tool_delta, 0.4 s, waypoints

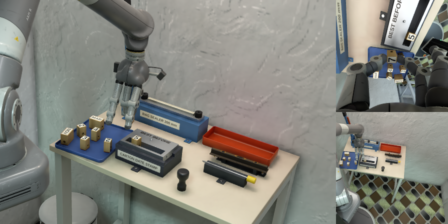R -64 764 1450, -3 100 -9, -30 -9 -95, 21, tips 0 -24 175, 30 99 175, 0 20 177, -30 105 172. Base. Camera 903, 3 46 89, 100 -7 0

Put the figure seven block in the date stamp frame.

R601563515500498520485t500507498i500497502m500490496r500502499 B500500500
